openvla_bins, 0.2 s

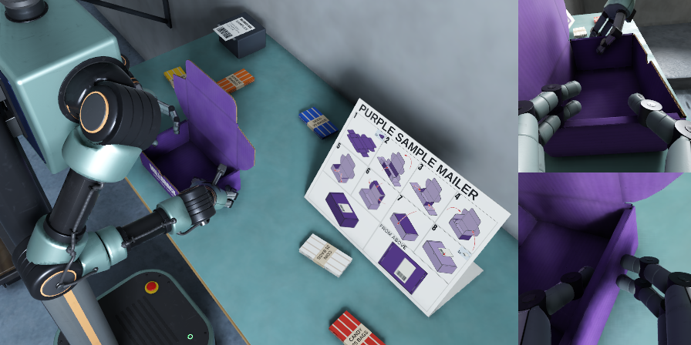R -106 39 1401, 12 -13 98, 89 45 -5, 23, tips 0 -18 143, 12 24 146, -12 19 145. L -251 -102 1473, 60 77 -21, -79 55 -27, 50, tips 0 34 145, 12 -33 146, -12 -33 147. Base. Camera 1150, 0 -64 -77

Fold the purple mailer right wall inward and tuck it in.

129 129 129 126 129 132 10 128 126 130 128 126 128 128 128 129 128 128 128 128 128 128 105 128 128 128 128 128 128 128 128 128 128 128 128
